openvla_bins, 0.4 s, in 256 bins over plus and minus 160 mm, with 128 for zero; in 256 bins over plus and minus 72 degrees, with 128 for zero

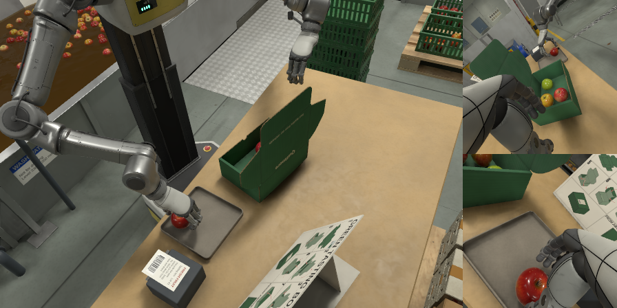R -155 191 1124, -7 58 81, 95 29 -13, 69, tips 12 8 134, 25 94 136, 7 93 136, -11 95 131. L 229 -277 1259, 7 70 71, 45 -65 61, 43, tips 14 -21 134, 25 -81 136, 6 -80 135, -12 -81 131. Base. Camera 1812, -10 -66 -75

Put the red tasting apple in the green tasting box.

128 135 138 128 128 128 136 127 126 128 128 117 128 128 125 128 128 120 128 128 128 128 128 128 128 108 128 128 128 128 128 128 128 128 128 128 128 128 128 128 128
